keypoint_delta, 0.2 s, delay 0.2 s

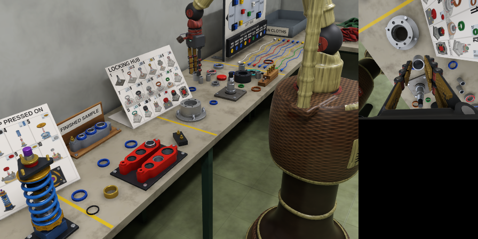R 53 607 1603, 0 100 0, -52 0 85, 32. Base. Camera 799, -2 48 88, 100 5 0

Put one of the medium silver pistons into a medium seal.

R456499412498501507501501490 B500500500
